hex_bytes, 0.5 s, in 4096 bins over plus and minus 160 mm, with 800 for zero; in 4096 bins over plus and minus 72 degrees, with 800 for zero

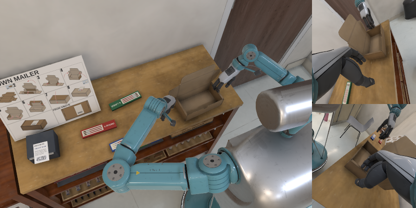R 370 1084 730, 0 100 0, -89 0 -46, 41, tips 16 19 124, 21 74 125, 4 74 125. L 84 1042 561, 0 100 0, -48 0 -88, 62, tips 15 -8 124, 21 -85 125, 4 -85 125. Base. Camera 1964, 3 87 50, 100 -3 0

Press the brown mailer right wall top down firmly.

8018078CF80080080093B800800800800800800800800800800800800800800800593800800800800800800800800800800800800
